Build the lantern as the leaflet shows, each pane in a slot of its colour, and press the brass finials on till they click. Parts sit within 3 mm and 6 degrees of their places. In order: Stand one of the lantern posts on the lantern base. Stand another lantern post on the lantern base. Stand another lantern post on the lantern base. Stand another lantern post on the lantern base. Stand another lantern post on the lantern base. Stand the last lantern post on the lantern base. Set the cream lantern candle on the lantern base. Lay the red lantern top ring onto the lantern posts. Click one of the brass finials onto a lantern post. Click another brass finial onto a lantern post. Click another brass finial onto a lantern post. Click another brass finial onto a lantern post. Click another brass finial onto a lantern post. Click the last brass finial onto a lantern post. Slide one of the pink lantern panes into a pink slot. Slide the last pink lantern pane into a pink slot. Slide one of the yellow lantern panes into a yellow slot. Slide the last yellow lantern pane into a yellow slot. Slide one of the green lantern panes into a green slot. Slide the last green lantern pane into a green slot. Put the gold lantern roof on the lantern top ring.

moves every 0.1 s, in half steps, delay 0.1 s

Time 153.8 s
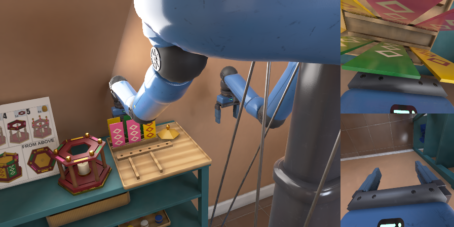C526 R566661543500600500410500457094e592619470 L447658514504599491408500462030e479597447

L500520500
L502522499
L502520499
L500514500
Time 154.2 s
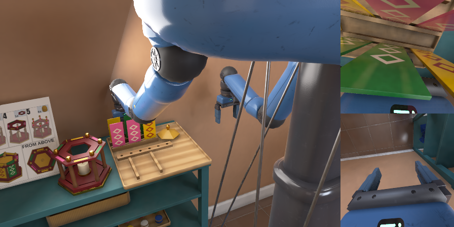C526 R566662543500600500410500457094e593619469 L447662514504599491408500462030e479597447

L500508500
hold
hold
L500500500500500500470
hold
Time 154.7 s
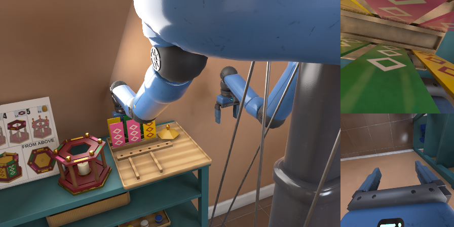C526 R566662543500600500410500457094e593619469 L447664514504599491408500462030e479597447

hold
hold
hold
hold
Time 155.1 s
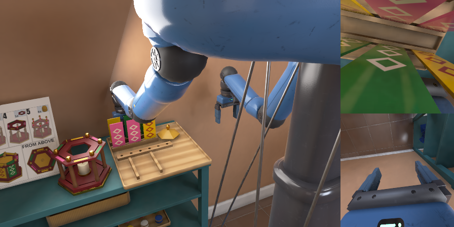C526 R566662543500600500410500457094e593619469 L447664514504599491408500462014e479597447

hold
hold
L498488501
L498474504
L497458505501500502500
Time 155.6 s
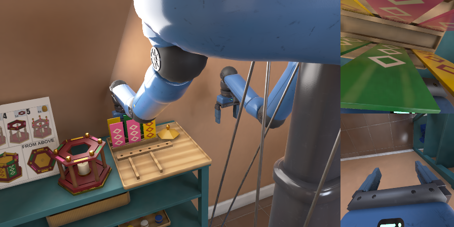C526 R566662543500600500410500457094e593619469 L447663514504599491408500462014e479597447

L497444505504500502500
L498432504512500506500
L500424503523500510500
L500418500530500512500
